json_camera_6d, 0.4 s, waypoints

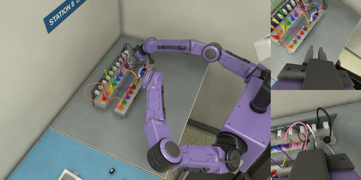R -30 -204 1546, -61 26 75, 42 -70 58, 11. L 79 -18 1220, 0 9 100, 100 0 0, 21. Base. Camera 1149, 0 -65 -76
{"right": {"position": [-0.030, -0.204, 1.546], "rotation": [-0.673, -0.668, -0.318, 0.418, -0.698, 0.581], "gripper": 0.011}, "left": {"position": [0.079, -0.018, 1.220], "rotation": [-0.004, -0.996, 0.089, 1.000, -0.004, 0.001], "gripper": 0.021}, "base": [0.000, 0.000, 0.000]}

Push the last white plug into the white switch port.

{"right": {"position": [-0.025, -0.196, 1.552], "rotation": [-0.673, -0.670, -0.313, 0.417, -0.694, 0.587], "gripper": 0.000}, "left": {"position": [0.080, -0.018, 1.220], "rotation": [-0.005, -0.996, 0.091, 1.000, -0.004, 0.004], "gripper": 0.021}, "base": [0.000, 0.000, 0.000]}
